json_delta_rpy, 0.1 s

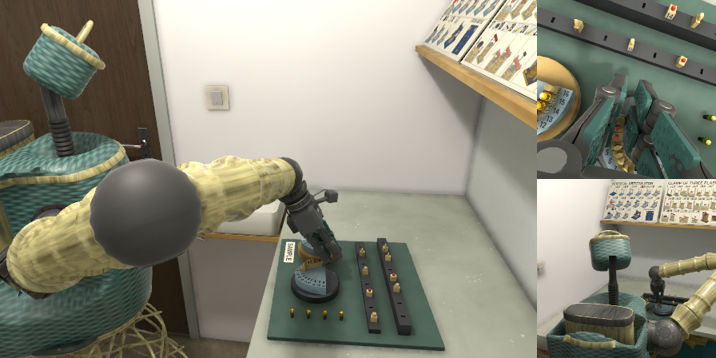R 681 -87 96, 48 -1 -88, -7 -100 -2, 12. Base. Camera 555 -885 646, -2 91 -40, 100 0 -4

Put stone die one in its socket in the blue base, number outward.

{"arm": {"position": {"x": 0.2, "y": 0.8, "z": -1.9}, "grip": 0.00}}
